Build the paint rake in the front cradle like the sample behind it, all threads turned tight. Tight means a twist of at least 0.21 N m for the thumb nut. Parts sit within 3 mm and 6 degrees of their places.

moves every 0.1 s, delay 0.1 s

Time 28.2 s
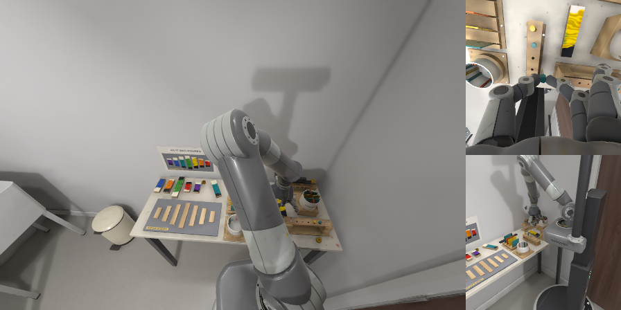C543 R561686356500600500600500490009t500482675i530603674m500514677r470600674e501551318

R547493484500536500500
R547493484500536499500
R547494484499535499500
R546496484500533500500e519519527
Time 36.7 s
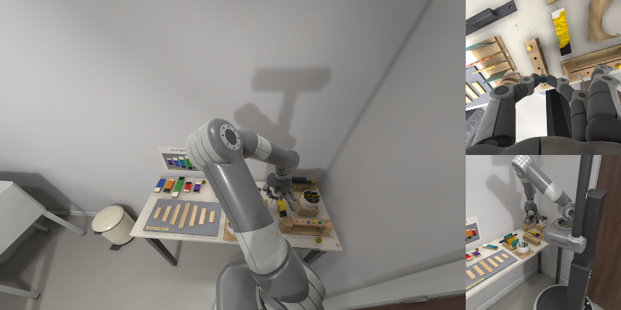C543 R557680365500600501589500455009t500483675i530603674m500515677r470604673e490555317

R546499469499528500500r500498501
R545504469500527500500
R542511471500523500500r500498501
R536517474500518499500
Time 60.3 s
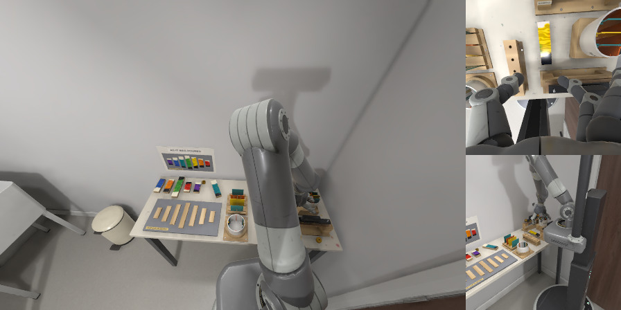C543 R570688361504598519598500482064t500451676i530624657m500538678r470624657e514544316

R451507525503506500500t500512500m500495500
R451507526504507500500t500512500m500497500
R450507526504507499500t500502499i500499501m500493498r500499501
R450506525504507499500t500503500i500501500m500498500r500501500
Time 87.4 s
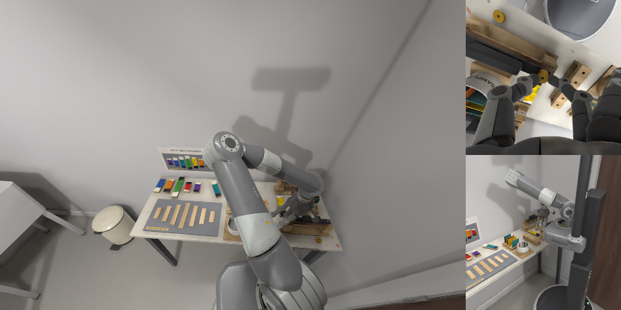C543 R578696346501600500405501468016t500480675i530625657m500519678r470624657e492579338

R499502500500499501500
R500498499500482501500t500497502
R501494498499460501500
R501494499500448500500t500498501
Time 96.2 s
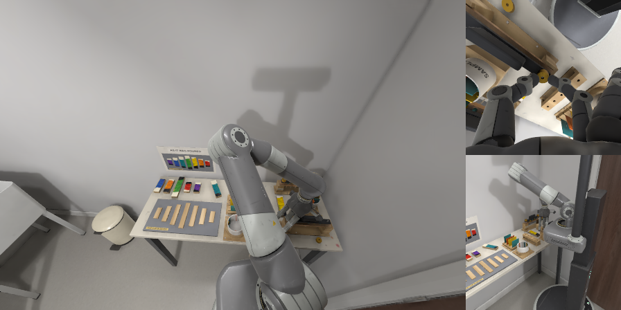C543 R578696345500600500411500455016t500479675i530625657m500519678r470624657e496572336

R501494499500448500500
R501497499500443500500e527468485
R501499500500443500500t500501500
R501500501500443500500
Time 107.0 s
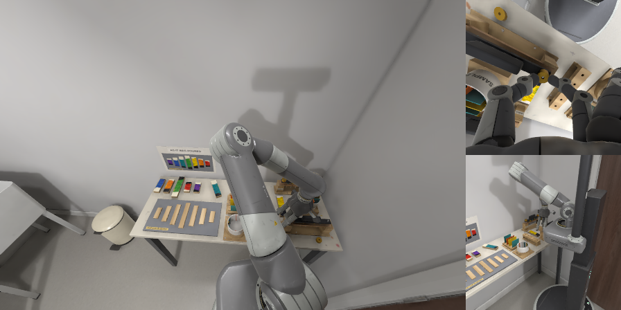C543 R579696345500600500406500466016t500480676i530625657m500519678r470624657e498570336

hold
R499494500t500492501m500505500
R501485499t500484500m500512499
R508476496501502500500t500486500m500511500e506482489
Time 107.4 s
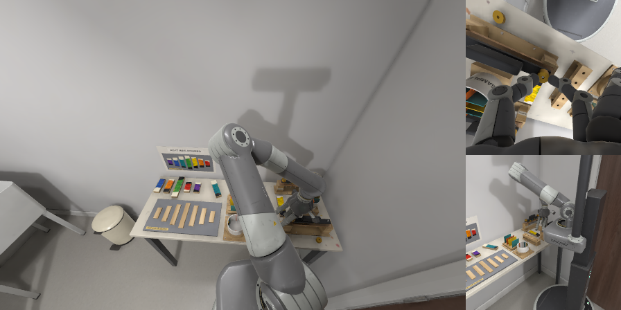C543 R578694345500600500405500468021t500477676i530625657m500521678r470624657e497569334

R518471492501503501500t500493499m500507500e514479490
R531477486502503501500m500502500e526484499
R541487482502503501500t500501500e538489507
R545496480502504501500e546494511
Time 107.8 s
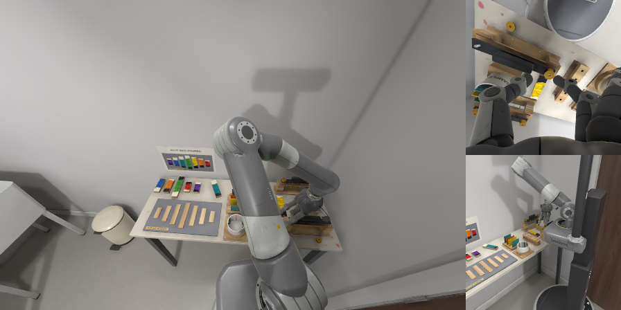C543 R586684342499600502404500471040t500467676i530625657m500530678r470624657e504562333

R546502480503505500500e549498512
R542512481503505500500
R537523483503505500500
R529534487503505500500
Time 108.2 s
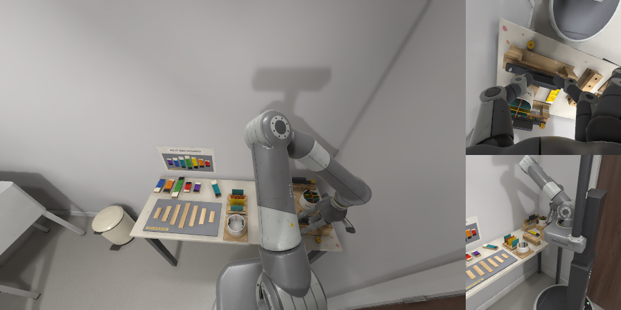C543 R606686334498600506403499477039t500467676i530625657m500530678r470624657e526561338

R520541490503504500500
R512544494503503500500
R506541497502503499500
R502532499501502499500
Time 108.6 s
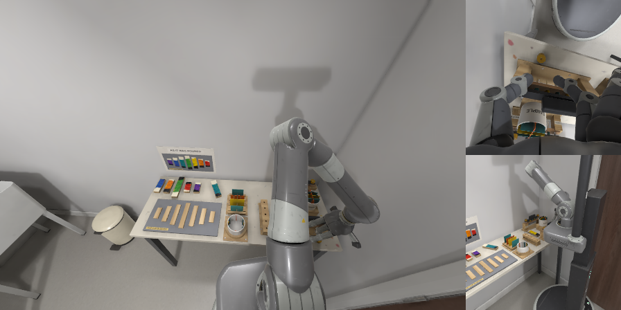C543 R616703329497599511401499483039t500468676i530625657m500530678r470624657e545572346

R499521500
R499510500
hold
hold
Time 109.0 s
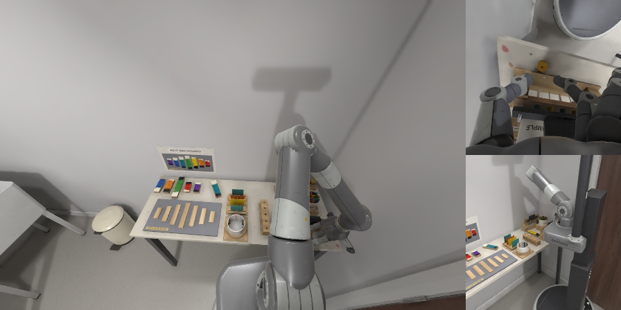C543 R616713329498599511401500485039t500468676i530625657m500530678r470624657e549579349

hold
hold
R501509500
R501518499
R501522499
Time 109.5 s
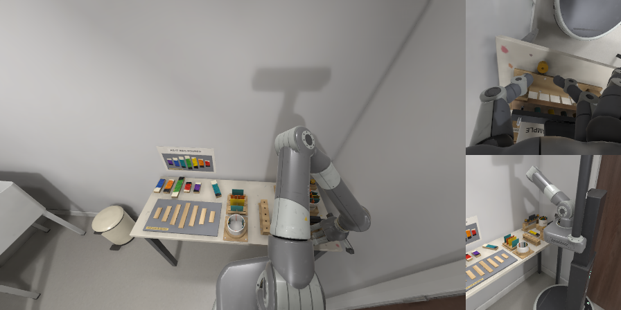C543 R617717328498599511401500485039t500468676i530625657m500530678r470624657e551582350

R501522500
R500518500
R500513500
hold
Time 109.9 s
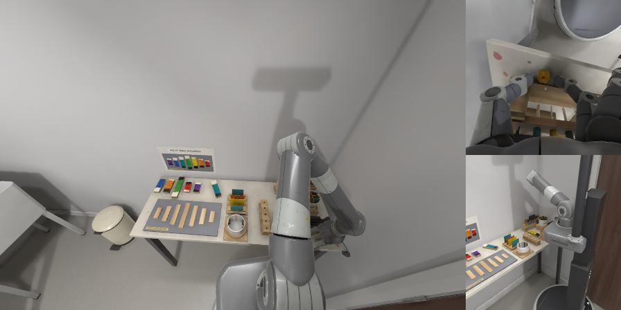C543 R617725329498599511401500485039t500468676i530625657m500530678r470624657e554588352

hold
R500500500
hold
Rt500505500m500496500
Rt500512500m500489500
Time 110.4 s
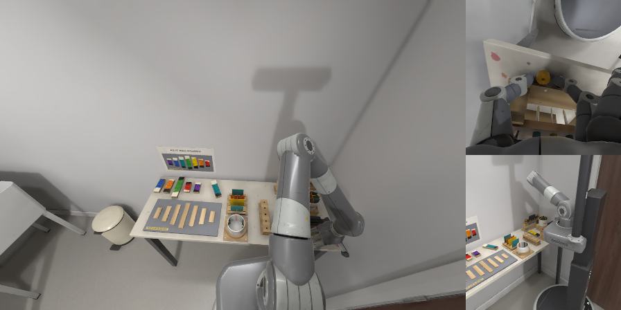C543 R617726329498599512401500485039t500468676i530625657m500530678r470624657e554589353

Rt500503499i500499500m500496499r500499501
Rt500506498i500497503m500492498r500495504
Rt500508497i500493506m500489496r500493506
Ri500492506r500492506
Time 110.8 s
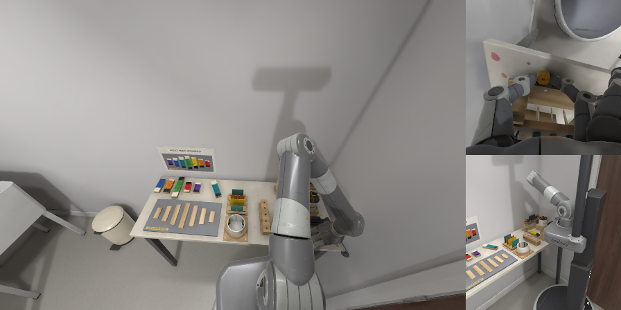C543 R617726329498599512401500485025t500474675i530623658m500523677r470622660e554589353

R500498500i500490508r500492506
R500492500i500493505r500492506
R500485499501496500500i500496503r500492505
R500479496501482500500r500492505
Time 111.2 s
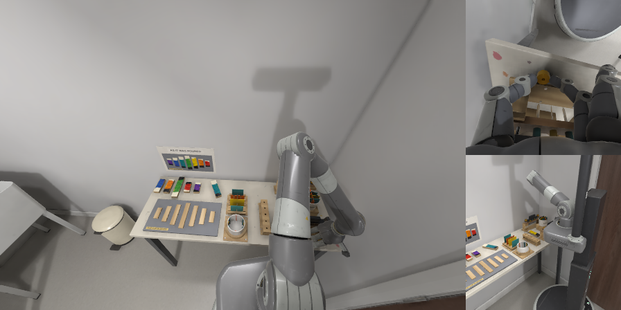C543 R617723328498599512401500484023t500476675i530609670m500522677r470612667e554588352

R501475493500468500500r500492505
R502477491500462500500r500492505
R502481488500460500500r500492505
R502485487500460500500
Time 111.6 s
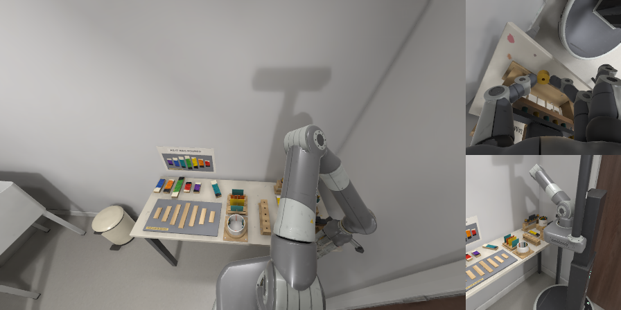C543 R617712324492599509425500433023t500476675i530608670m500522677r470601674e558574345

R502486486499461500500
R502487486499460500500
R501487486500459501500
R501487486500460501500
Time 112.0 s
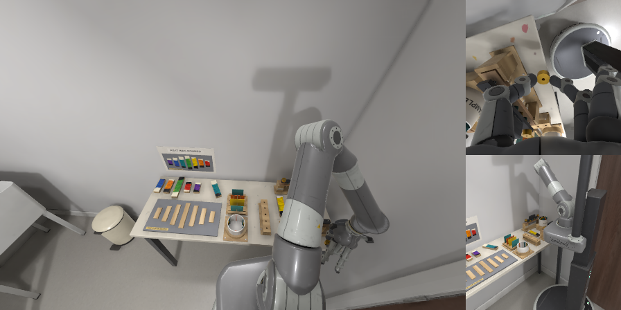C543 R618707319489599504471500404023t500476675i530608670m500522677r470598675e561568339

R502485487500460500500
R503480491500460500500
R504475498499462500500
R506471513499474500500
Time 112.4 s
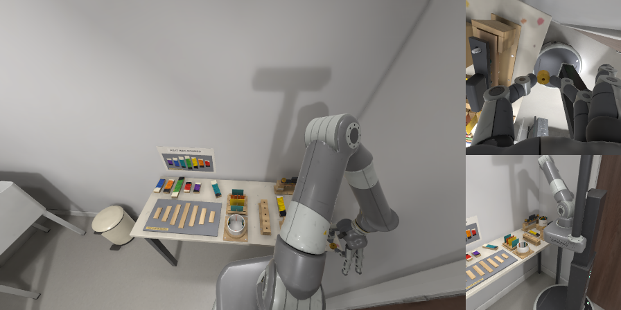C543 R619699314489599496532500405023t500476675i530608670m500522677r470598676e562559331

R507469529500486501500
R508471540
R509475545500499500500
R508480547
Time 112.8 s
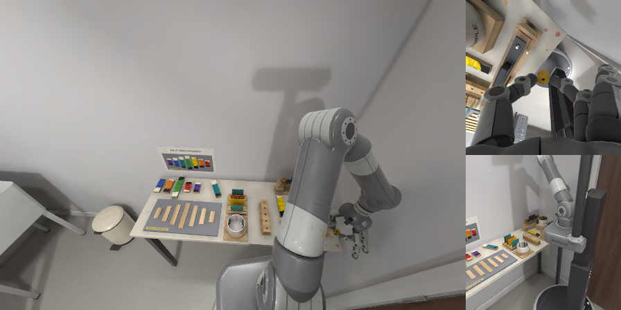C543 R622686327489599494551500414023t500476675i530608670m500522677r470598676e555553328

R507487544
R504501529
R502513513
R501511503
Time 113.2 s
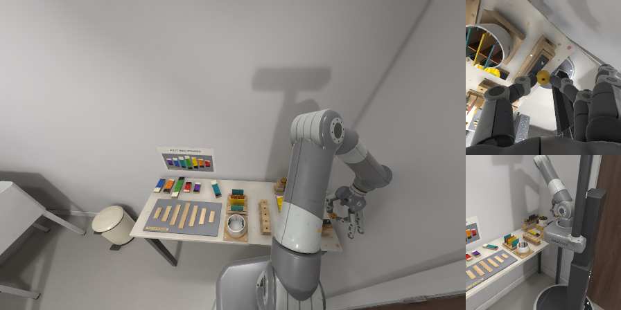C543 R625684343489599494551500414023t500476675i530608670m500522677r470598676e553558333

hold
R499500499500500500500
R499500500
hold
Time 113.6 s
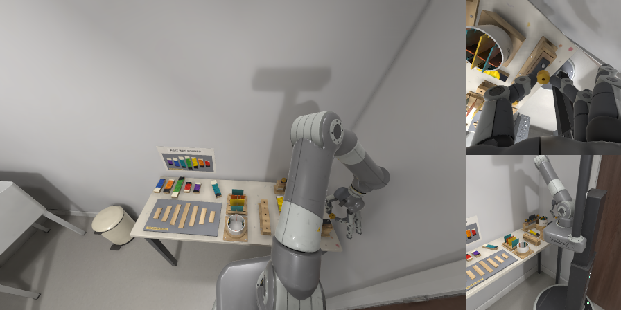C543 R625685343489599494551500414023t500476675i530608670m500522677r470598676e554558334

R500502500
R500504499
R500505499
R500505500
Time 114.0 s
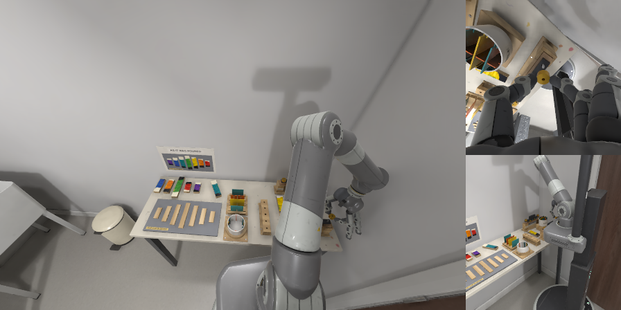C543 R625687343489599494551500414023t500476675i530608670m500522677r470598676e554559334

R500506500
R500506500
R500505500
R499505500
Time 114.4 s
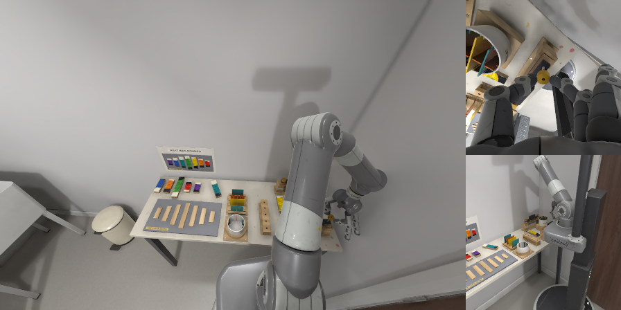C543 R625690343489599494551500414023t500476675i530608670m500522677r470598676e555561335

R499505499
R500505499
R501505500
R500505500
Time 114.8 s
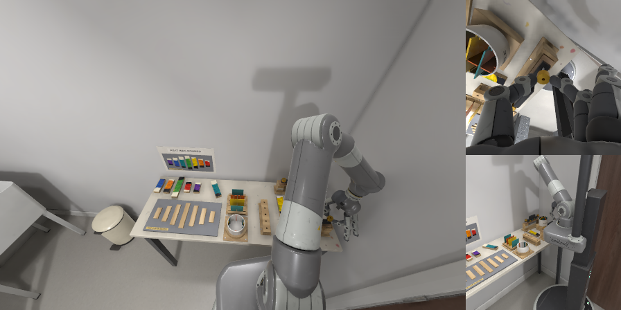C543 R625692343489599494551500414023t500476675i530608670m500522677r470598676e556562336

R500505500
R500505500
R500505500
R499506500
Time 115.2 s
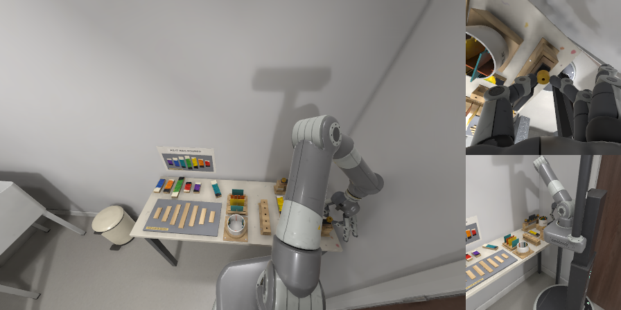C543 R625694343489599494551500414023t500476675i530608670m500522677r470598676e556563337

R499506500
R500505500
R501503500
hold
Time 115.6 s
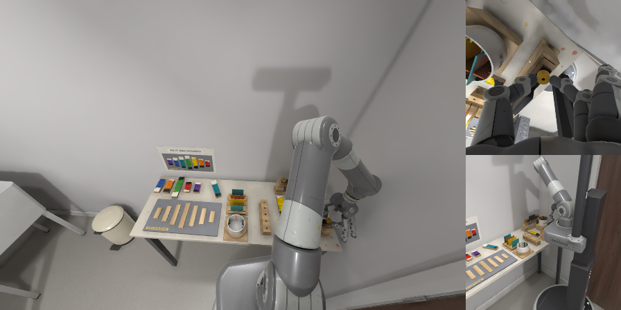C543 R625697343489599494551500414023t500476675i530608670m500522677r470598676e557564338

R500500500
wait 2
Rt500503499m500495498
Rt500501500m500499500
R500498500501500498500t500499500m500501500
R499495500503500496500t500499500
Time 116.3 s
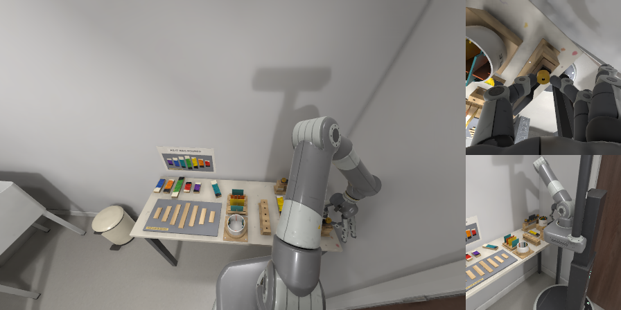C543 R625697343490599494551500414025t500475675i530608670m500523677r470598676e556564338

R498492499504500494500
R498491499504500493500
R499493500503500494500t500499500i500507495m500501500r500512493
Rt500498501m500502501r500515491
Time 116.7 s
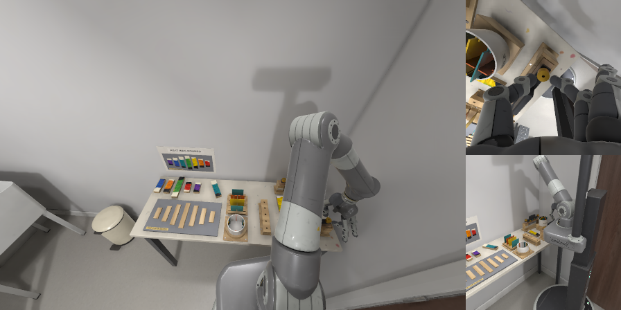C543 R625694343499600500551500414025t500474675i530609670m500523677r470598675e553559335

Ri500506495r500515490
Ri500506495m500502501r500513491
Rt500499500r500512491
R500499499t500505500i500512490m500495500r500510492
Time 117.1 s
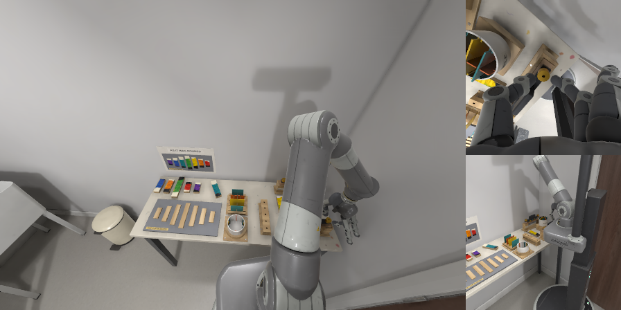C543 R624693343500600500551500414029t500473676i530614666m500525678r470619662e551558334

R501499499500499500500m500495500
R502499499t500505500m500495500
R501499499500499500500t500505500m500495500
R500500500500498500500t500503499i500502498m500496499
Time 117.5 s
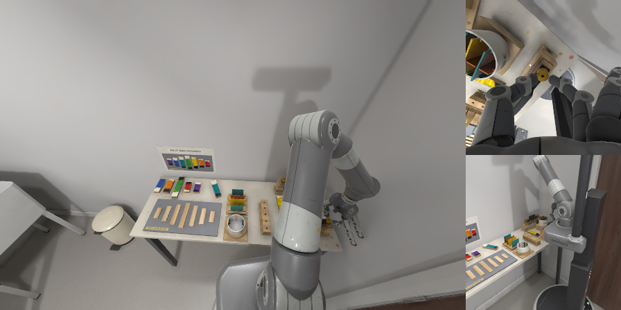C543 R625693343500600500552500414020t500477676i530623659m500520678r470624657e552558334

R500500500t500503500m500498500
R500500500500499500500t500504499i500501499m500495499
Rt500501500i500502498m500499500
Rt500503499i500502498m500495498r500499500
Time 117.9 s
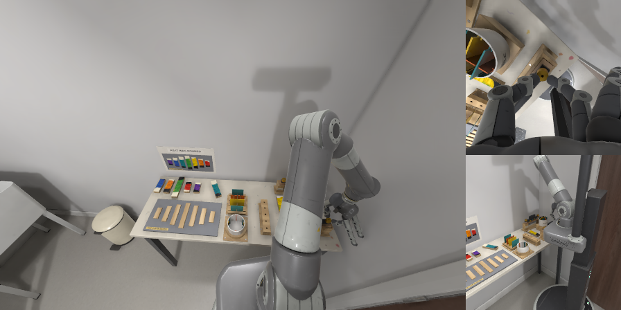C543 R625693343500600500554500416011t500481675i530622659m500516677r470625657e552558333

Rt500500501i500503497m500501501r500500499
Ri500504496r500501499
Rt500497500m500504501
R500501500t500498500
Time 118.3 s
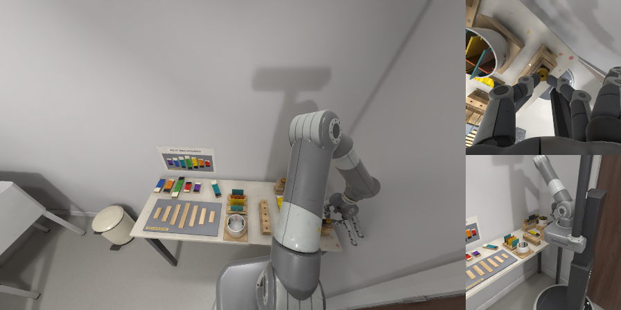C543 R625693343500600500554500416012t500481676i530622660m500516678r470625656e552558333

R500503500
R500505500t500499500
R500506500500510500500m500501500
R500505499500532500500
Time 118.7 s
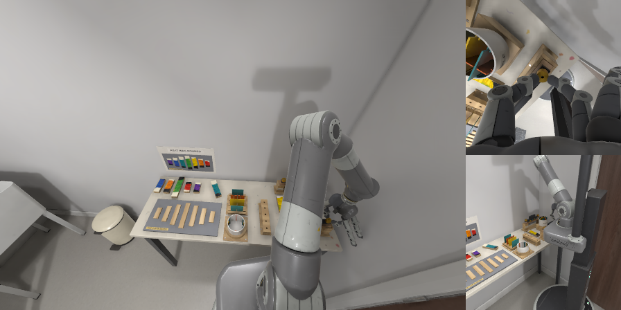C543 R625695343500600500552500414015t500480676i530622660m500518678r470625657e553558334

R499503500500549500500
R499503500500554500500
R499502500499555500500
R499502500499555500500
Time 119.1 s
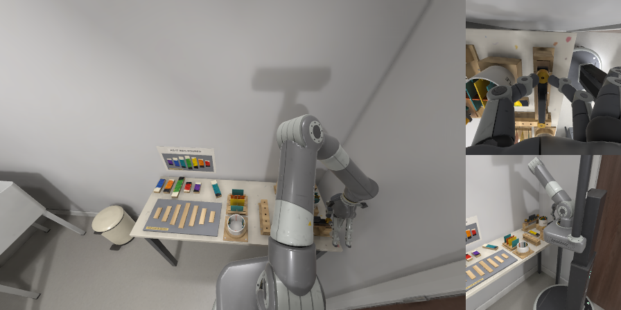C543 R624695343500600500472500404016t500479676i530622660m500519678r470625657e545568343

R499502500500554500500m500499500
R499502500500554500500
R499502500499544500500
R500502500499522500500
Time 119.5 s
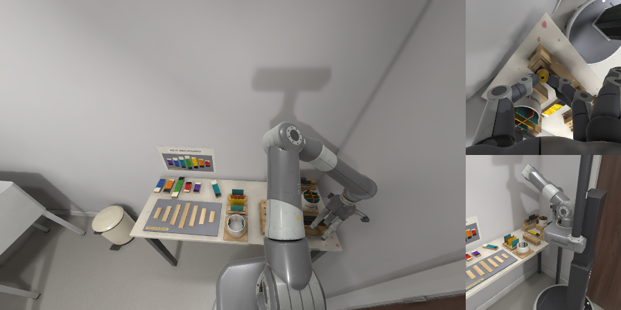C543 R624695343500600500416500446016t500479676i530622660m500519678r470625657e539576349

R500502500500506500500t500500501
hold
hold
R500497498500477500500t500499501m500498500
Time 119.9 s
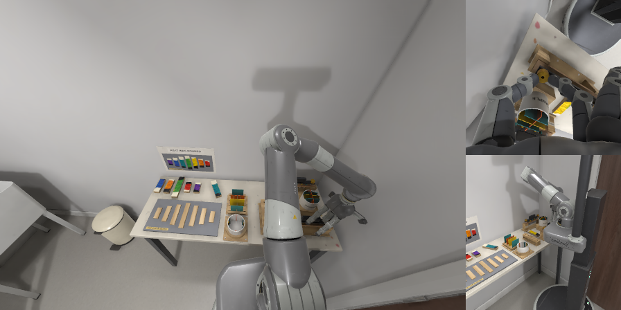C543 R624695344500600500410500456016t500480676i530622660m500519678r470625657e537580351

R500493497500453500500
R501494498500446501500m500499500
R501497499499446500500t500500499m500501500
R501499500499446500500t500501499m500501500
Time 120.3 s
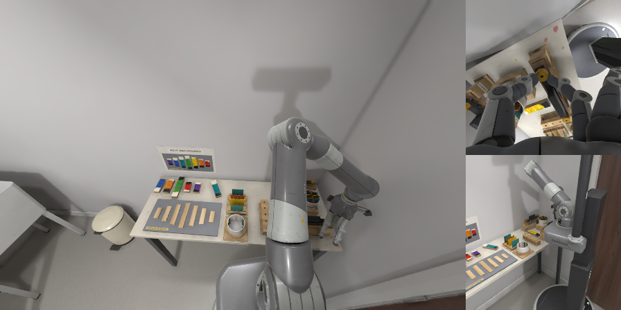C543 R625693343500600500457500410016t500479677i530622660m500518678r470625657e542570345

R501500500500446500500
R501504500500447500500
R501507500500454500500
R500506501500493500500
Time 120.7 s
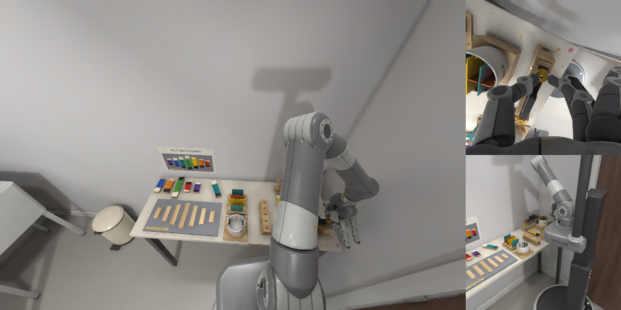C543 R625695343500600500537500407016t500479676i530622660m500518678r470625657e550561337

R499504500500534500500
R498504500500552500500
R499503500500556500500t500499501
R499503500500556500500
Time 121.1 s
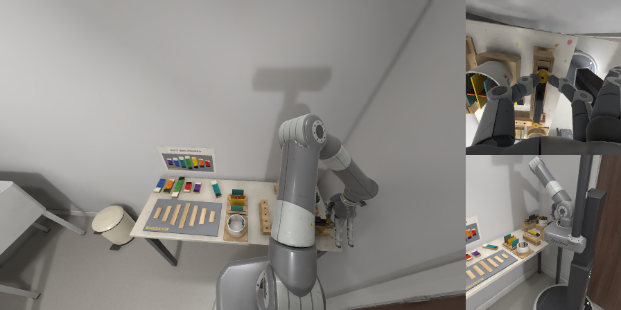C543 R625695343500600500492500400015t500480675i530622660m500519678r470625657e548564340

R499503500499556500500
R499502500499556500500t500498501
R500500500500548500500
R500496499500509500500t500498501
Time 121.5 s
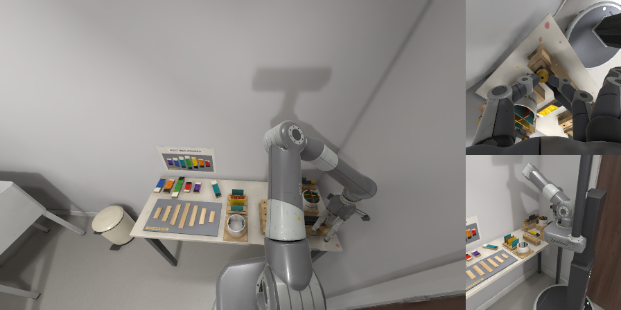C543 R624695343500600500417500445016t500480675i530622660m500519678r470625657e538577349

R501494499500468500500
R501495499500450500500
R501497499500446500500t500501500
R501499500500446500500
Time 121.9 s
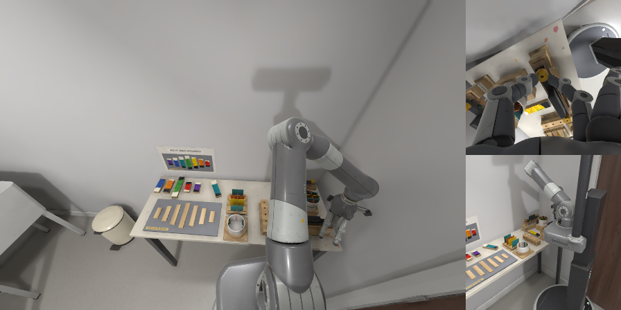C543 R624693343500600500457500410017t500479676i530622660m500519678r470625657e542570345

R501500500500446500500
R501504500499446500500
R501507501500454500500
R500506501500493500500
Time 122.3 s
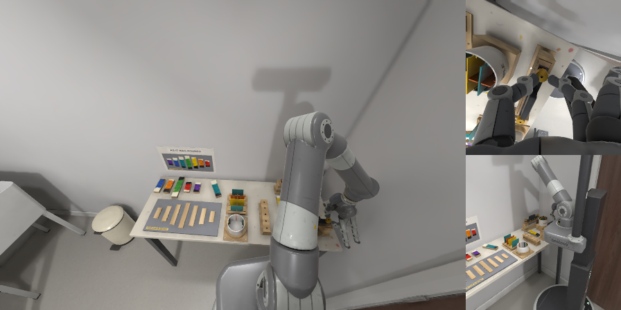C543 R625695343500600500537500407016t500479676i530622660m500519678r470625657e550561337

R499504499500534500500
R498504499500552500500
R499503500500556500500t500499500
R500503500499556500500
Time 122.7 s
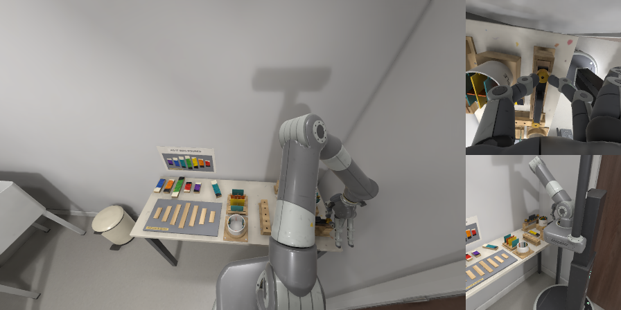C543 R625695343500600501492501400016t500480676i530622660m500519678r470625657e549564340

R499503500499556500500
R499501500500556500500
R500500500500548500500
R501496499499509500500t500499501m500499500
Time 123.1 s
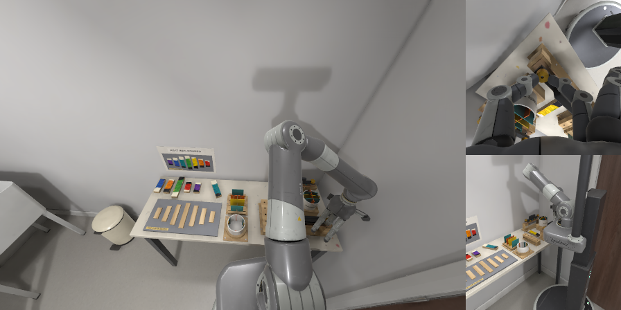C543 R624695343500600501421500438016t500479675i530622660m500519678r470625657e540575348

R501493499499468500500
R501494499500450500500
R501498499500446500500t500501500
R500500500500446500500
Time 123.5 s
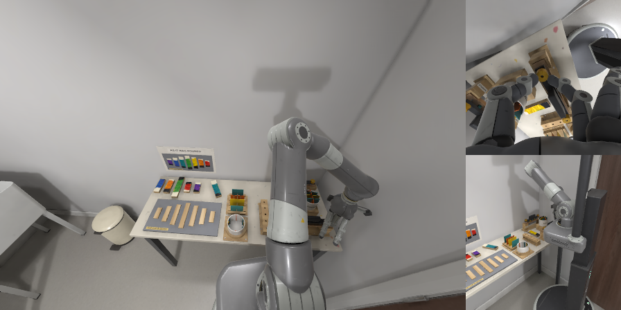C543 R624693343500600500457500410017t500478676i530622660m500518678r470625657e542570345

R501500500500447501500
R501503500500447500500
R501507501500454500500
R500507501500493500500
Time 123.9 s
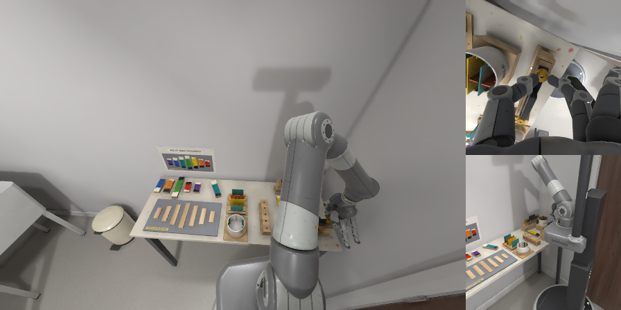C543 R625695343500600500537500407016t500479676i530622660m500518678r470625657e550560336

R499504500500534500500
R498504499500552500500
R499503499500556500500
R499503500500556500500t500499500
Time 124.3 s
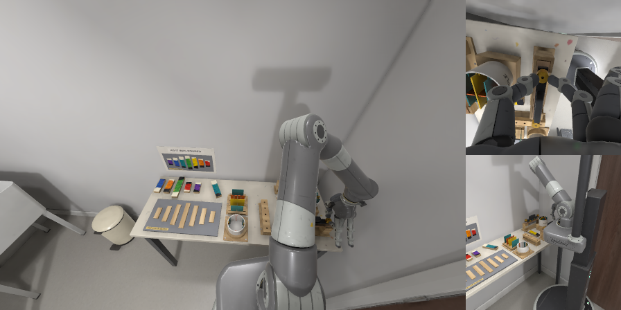C543 R625695343500600500491500400015t500480676i530622660m500519678r470625657e549564340

R499503500499556500500
R499503500499556500500
R500503500500552500500
R500503500500532500500
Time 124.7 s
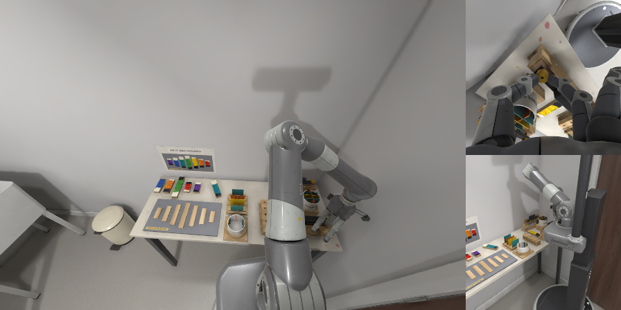C543 R624695343500600500415500447016t500479675i530622660m500519678r470625657e539577349

Rt500499501m500500499
hold
hold
R500497499499478500500i500503497m500498500
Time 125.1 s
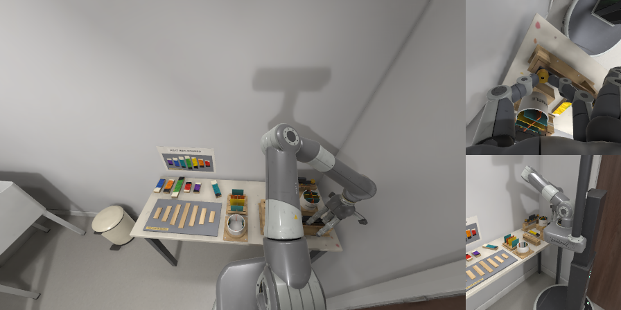C543 R624696343500600501411501454016t500480675i530622660m500519678r470625657e538579350

R501493498499455500500t500503499i500501499m500493498r500497503
R501494499500447501500t500505499i500499501m500492498r500494505
R501497499500446501500t500500501i500505496m500501501r500500499
R501499500500447500500t500498501i500505496r500502498
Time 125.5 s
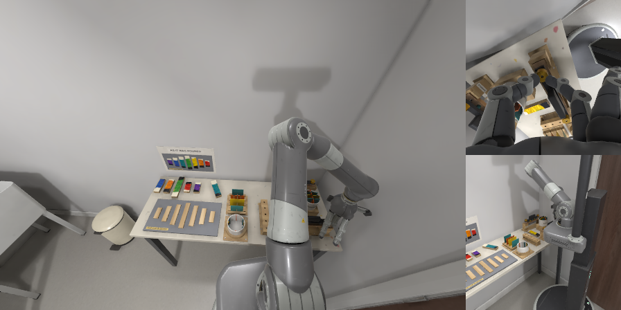C543 R625694342500600500467500405008t500482675i530621661m500513676r470621660e544567343

R501500500500447500500
R501503500500446500500
R501506501500454500500m500501500
R500506501500493500500
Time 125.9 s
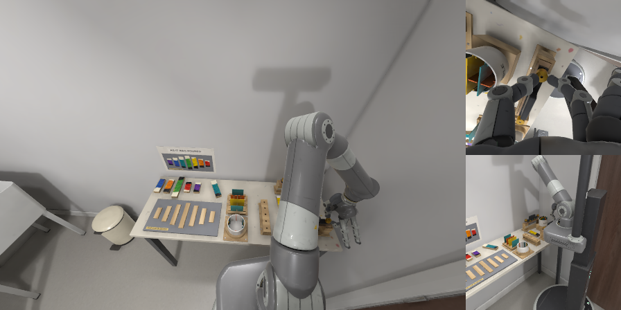C543 R625695343500600500544500410015t500479676i530625657m500518678r470625657e552559335

R498505500500534500500
R498504499500552500500
R499504500500556500500
R500504500500556500500
